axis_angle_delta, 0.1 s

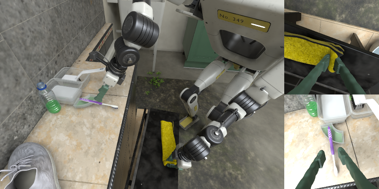R 769 -224 755, 33 -37 -87, -74 -67 0, 36. L 613 115 419, 11 -26 -96, 67 73 -12, 6. Camera 933 228 1200, -48 -53 -70, -77 64 3

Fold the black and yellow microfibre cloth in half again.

right position: 0.0 0.0 0.0
left position: 0.1 0.0 -0.3; rotation: 0.71 0.68 0.18 0.1; gripper: 0.0
